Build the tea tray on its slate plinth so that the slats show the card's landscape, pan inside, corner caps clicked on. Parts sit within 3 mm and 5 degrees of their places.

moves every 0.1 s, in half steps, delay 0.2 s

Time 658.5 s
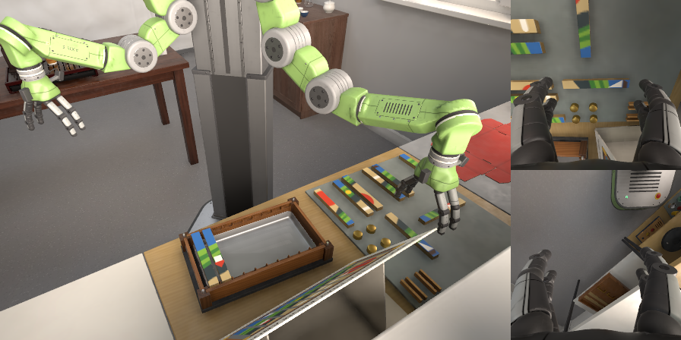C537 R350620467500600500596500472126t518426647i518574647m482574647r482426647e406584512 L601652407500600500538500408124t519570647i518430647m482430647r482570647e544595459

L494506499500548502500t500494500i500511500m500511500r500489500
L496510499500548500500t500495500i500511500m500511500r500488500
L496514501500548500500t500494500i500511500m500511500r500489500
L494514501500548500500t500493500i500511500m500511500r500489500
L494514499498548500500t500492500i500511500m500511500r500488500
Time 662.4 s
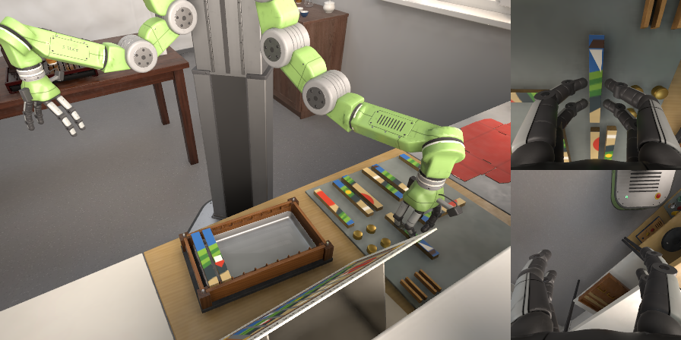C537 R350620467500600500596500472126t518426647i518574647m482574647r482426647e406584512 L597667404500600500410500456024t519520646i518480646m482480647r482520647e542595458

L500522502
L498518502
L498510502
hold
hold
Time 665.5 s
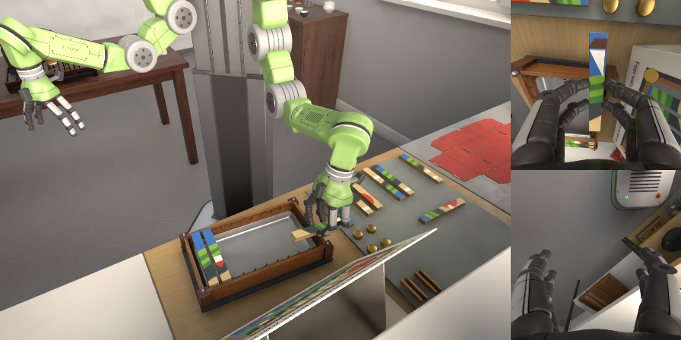C537 R350620467500600500596500472126t518426647i518574647m482574647r482426647e406584512 L532653395484598493553503415017t519517646i518484645m482483646r482517646e516606471

L402486487511430516500
L404486487513430516500
L404486487513430518500
L404486487515430518500
L406488488515432518500
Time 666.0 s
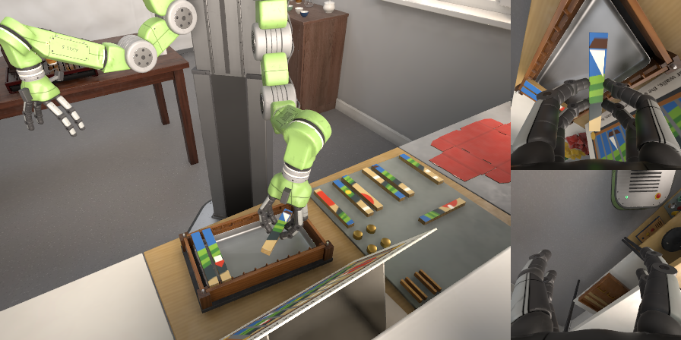C537 R350620467500600500596500472126t518426647i518574647m482574647r482426647e406584512 L506650391477597490592518467017t519517646i518484645m482483646r482517646e511608472

L412492487515436518500
L429508490513448514500
L450526495508462511500
L471538497505478507500
L487540498503490504500
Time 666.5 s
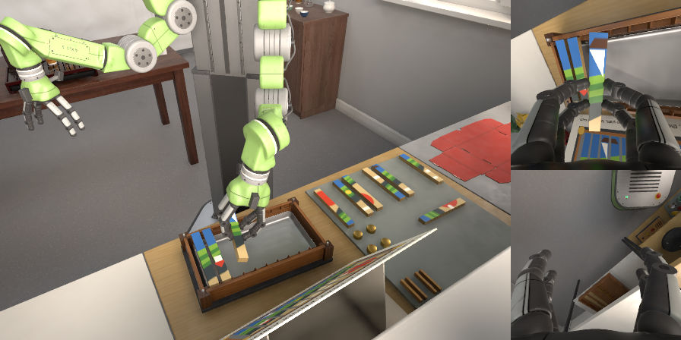C537 R350620467500600500596500472126t518426647i518574647m482574647r482426647e406584512 L482648388471595488591532526017t519517646i518484645m482483646r482517646e507609469

L498526500500496502500
hold
hold
L500498502
L500500502
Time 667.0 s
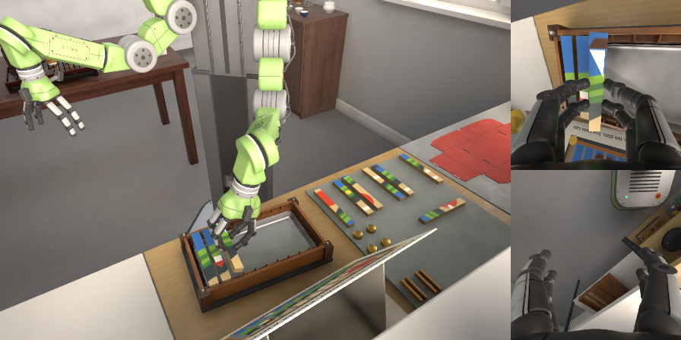C537 R350620467500600500596500472126t518426647i518574647m482574647r482426647e406584512 L477656387469594487587534537017t519517646i518484645m482483646r482517646e506611470

L500506500
L500512500
L500514502500498502500
L502512502
L502510502
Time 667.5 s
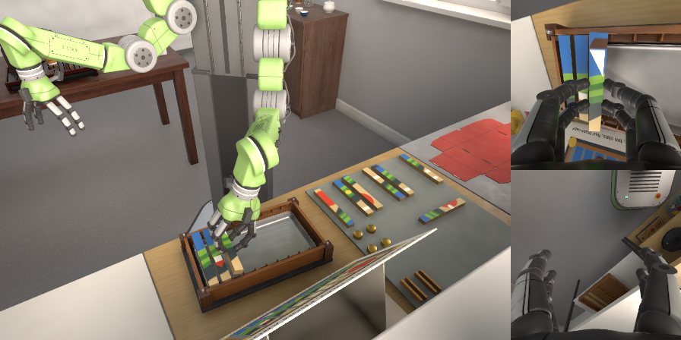C537 R350620467500600500596500472126t518426647i518574647m482574647r482426647e406584512 L477658387469594487586534537017t519517646i518484645m482483646r482517646e506611471

L500510502t500495498i500507498m500509497r500490497
L500506502t500498499i500503499m500503499r500497499
Lt500501500i500499500m500499500r500501500
Lt500501500i500499500m500499500r500501500
Lt500502500i500498500m500498500r500502500
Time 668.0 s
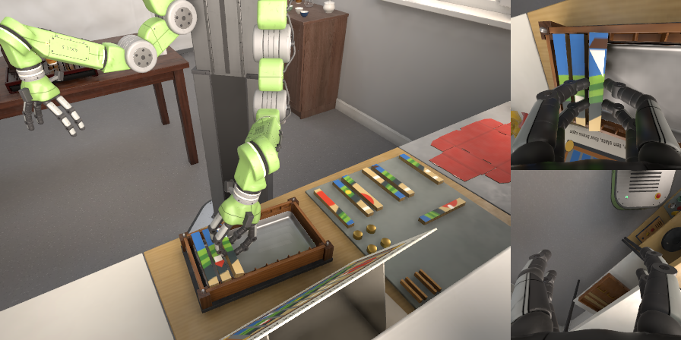C537 R350620467500600500596500472126t518426647i518574647m482574647r482426647e406584512 L477661387468594487586534538019t519518646i518483646m482483646r482517646e506611471

Lt500502500i500498500m500498500
hold
Lt500501500i500498500m500498500r500502500
Lt500501500m500498500r500502500
Li500498500
hold
Lr500501500
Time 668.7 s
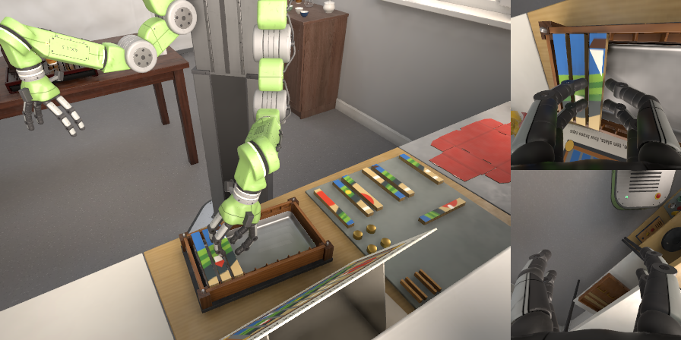C537 R350620467500600500596500472126t518426647i518574647m482574647r482426647e406584512 L477660387468594487586534538026t519521646i518479646m482479646r482521647e506611471

hold
L500494502
L502472502
L507450505t500499500i500501500m500501500r500498500
L532454521502500498500t500498500i500503500m500504499r500495499
L559472536503500495500t500499500i500501500m500501500r500498500
L578490549503500493500t500498499i500503499m500504499r500497499
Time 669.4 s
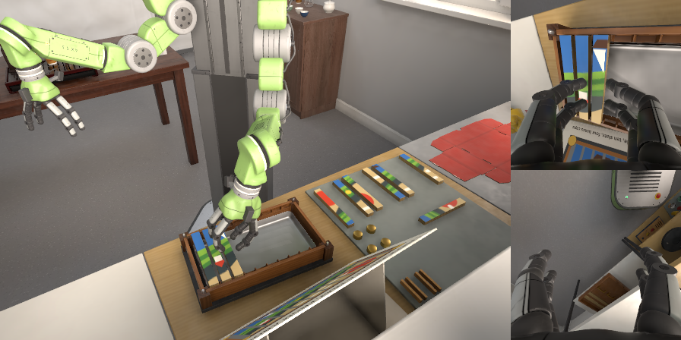C537 R350620467500600500596500472126t518426647i518574647m482574647r482426647e406584512 L478655387468594487586534538027t519521646i518478646m482479646r482522647e506611471

L587502554503500493500t500500501i500500501m500499501r500501501
L591508557503498493500
L591510557505498493500t500501501i500499501
L591510555504500491500r500501500
L593510554504500491500
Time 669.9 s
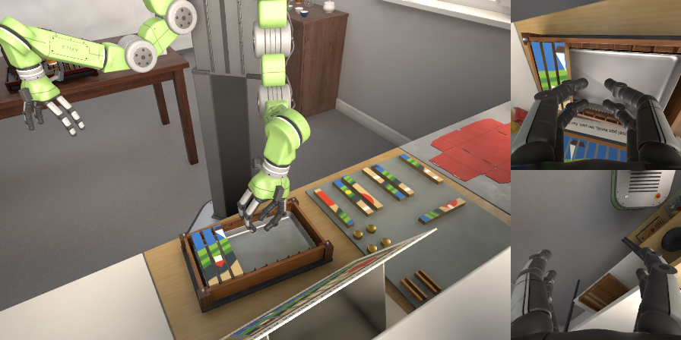C537 R350620467500600500596500472126t518426647i518574647m482574647r482426647e406584512 L498652399473595488587530539024t519520647i518480647m482480647r482520647e509611481

L591510557504500491500
L592510559504498491500
L591508557504498491500
L591510557505500493500
L591510557505500493500
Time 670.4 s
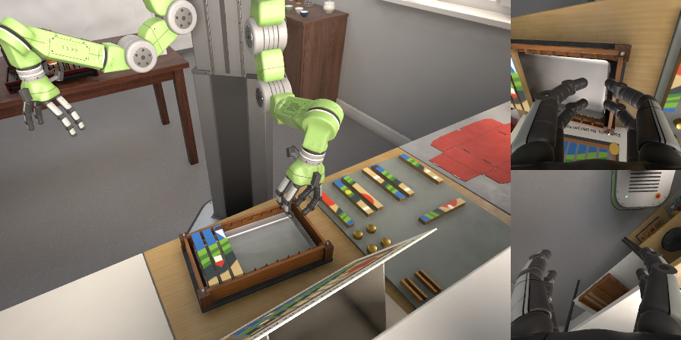C537 R350620467500600500596500472126t518426647i518574647m482574647r482426647e406584512 L520654412478597491589524540024t519520647i518480647m482480647r482520647e509611490

L592510559504498491500
L593508556504498491500
L591510557504500491500
L591510557504500491500
L591510557504500491500
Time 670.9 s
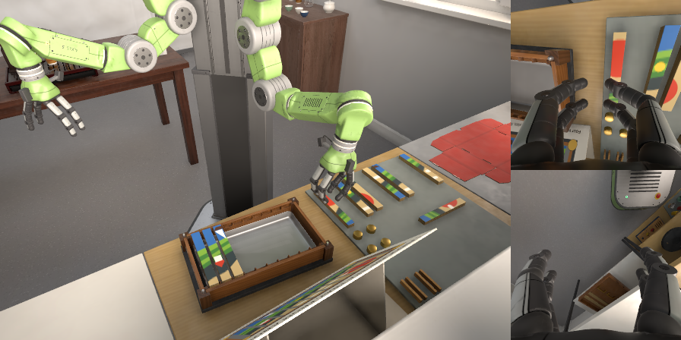C537 R350620467500600500596500472126t518426647i518574647m482574647r482426647e406584512 L547657428485599493589517542024t519520647i518480647m482480647r482521647e509610491

L593508556504498491500
L593508556504498491500
L593508556504500491500
L592510559504500491500
L591508557504498491500
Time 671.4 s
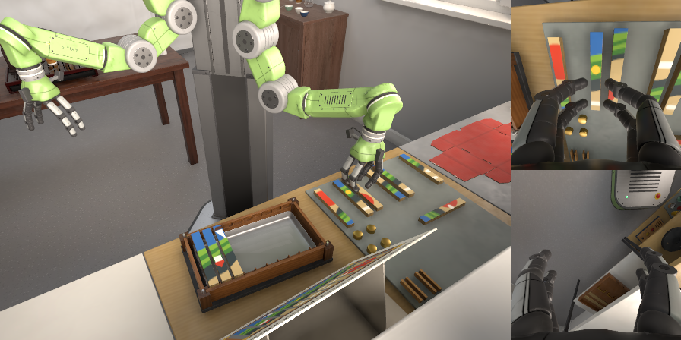C537 R350620467500600500596500472126t518426647i518574647m482574647r482426647e406584512 L571659443491600496590510543024t519520647i518480647m482480647r482521647e514609488

L591508557504498491500
L585510554504500491500
L573514546503500493500
L550520532503500493500
L527524517
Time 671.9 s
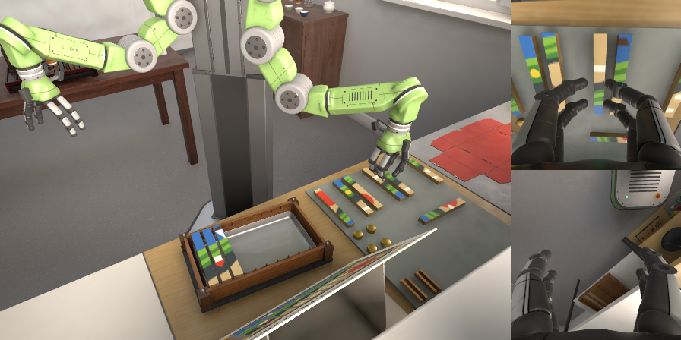C537 R350620467500600500596500472126t518426647i518574647m482574647r482426647e406584512 L595662457497600499590503544024t519520647i518480647m482480647r482521647e525608485

L510518508
hold
hold
hold
L500510500
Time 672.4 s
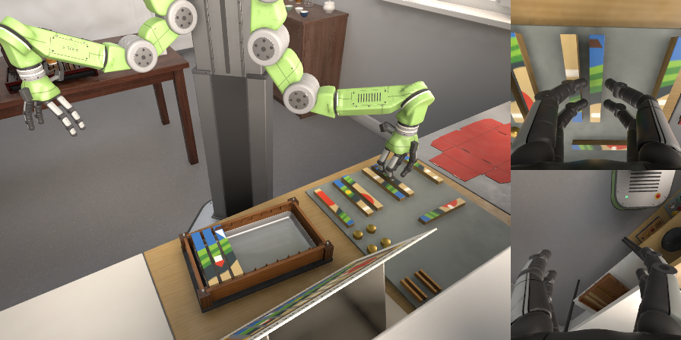C537 R350620467500600500596500472126t518426647i518574647m482574647r482426647e406584512 L603667462500600500590500544024t519520647i518480647m482480647r482521647e530608485

L500522500
L500524500
L498518500
L498510500
hold
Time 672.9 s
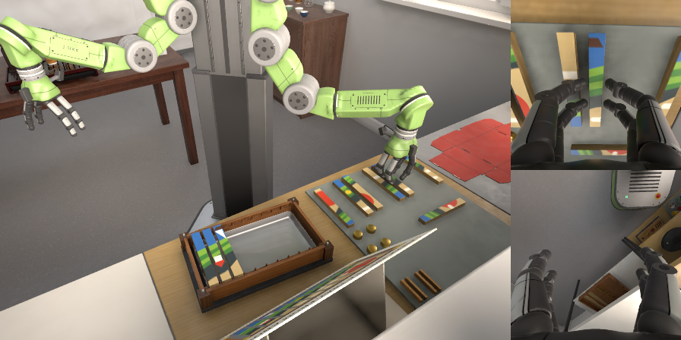C537 R350620467500600500596500472126t518426647i518574647m482574647r482426647e406584512 L603670462500600500590500544024t519520647i518480647m482480647r482521647e530609485

hold
Lt500496500i500503500m500503500r500497500
Lt500497499i500504499m500504499r500496499
Lt500493498i500509497m500510497r500490497
Lt500491496i500514495m500514495r500486495
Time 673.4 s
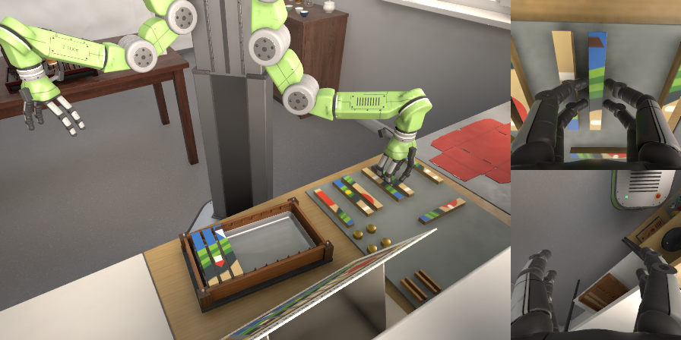C537 R350620467500600500596500472126t518426647i518574647m482574647r482426647e406584512 L603672462500600500590500544021t519518647i518481647m482481647r482519647e529609485

hold
Lt500491497
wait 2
L498470500t500492497
L491444497
L466444482498500502500
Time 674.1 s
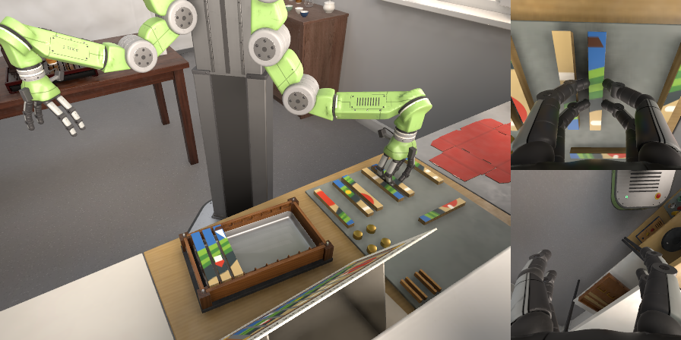C537 R350620467500600500596500472126t518426647i518574647m482574647r482426647e406584512 L603672462500600500590500544017t519516646i518483646m482484646r482517646e529609485

L439460464497500507500
L420476451497500509500
L409484445497502509500
L405490444496502509500
L407490444496502509500
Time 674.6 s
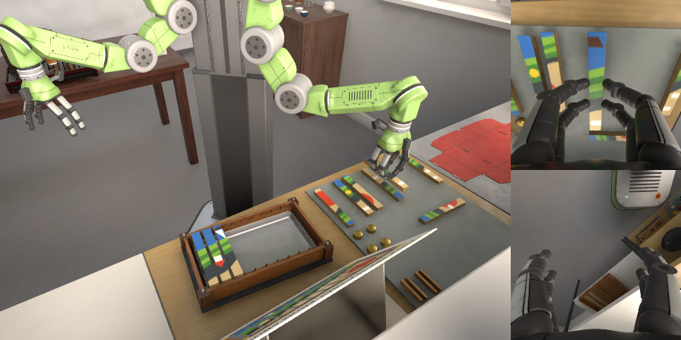C537 R350620467500600500596500472126t518426647i518574647m482574647r482426647e406584512 L592660455498600499590503544017t519517646i518483646m482484646r482517646e523608485

L406490442496502509500
L404490442496502509500
L404490442496500509500
L407490444496500509500
L405490444496502511500
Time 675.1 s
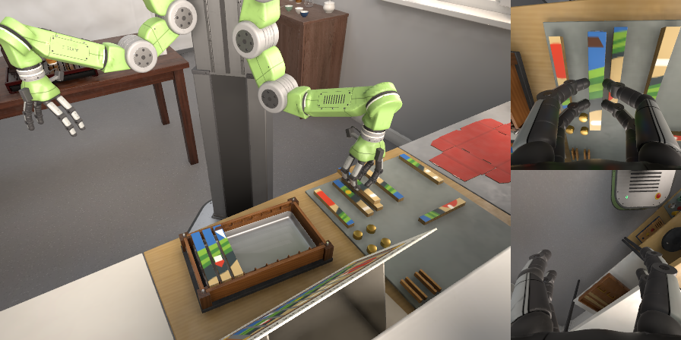C537 R350620467500600500596500472126t518426647i518574647m482574647r482426647e406584512 L566658439491600496590510542017t519517646i518483646m482484646r482517646e512609488

L405490444496502511500
L404490442494502509500
L406490442494502509500
L404490442496500511500
L405490444496500509500
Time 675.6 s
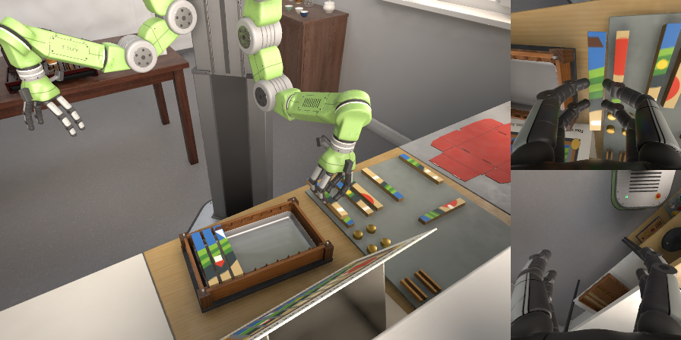C537 R350620467500600500596500472126t518426647i518574647m482574647r482426647e406584512 L541655424485599493590517541017t519517646i518483646m482484646r482517646e509610491

L407490444496502509500
L407488444494502511500
L406488442494502511500
L405488444496502509500
L405488444496500509500
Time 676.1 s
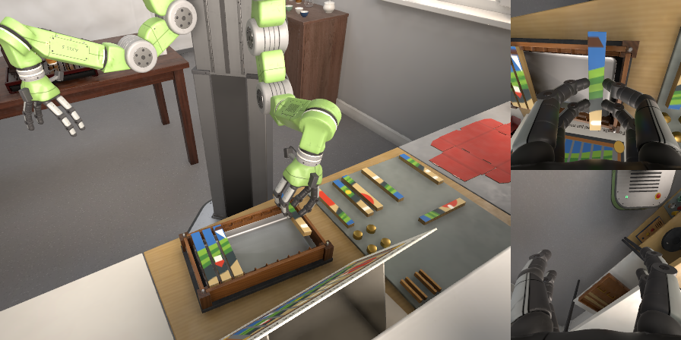C537 R350620467500600500596500472126t518426647i518574647m482574647r482426647e406584512 L515653408478597491589524539017t519517646i518483646m482484646r482517646e510611486

L407490444494500509500
L418496450494502509500
L430504460
L455518476497500505500
L477528488
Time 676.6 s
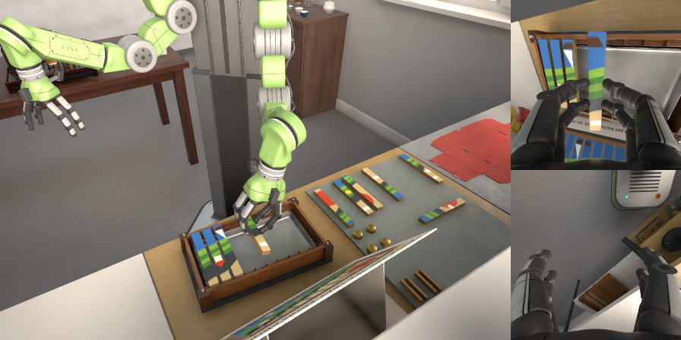C537 R350620467500600500596500472126t518426647i518574647m482574647r482426647e406584512 L493651395472595488587531538017t519517646i518483646m482484646r482517646e509611476

L493522497
L498506500498500502500
hold
hold
L502506502
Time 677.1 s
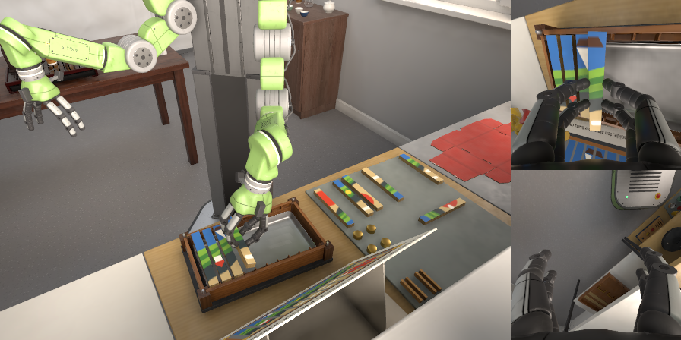C537 R350620467500600500596500472126t518426647i518574647m482574647r482426647e406584512 L484656390469594487587534537017t519517646i518483646m482484646r482517646e508612474

L502512502500502500500
L502514500
L500512500
L500510502
L500510502t500494498i500509497m500509497r500491497
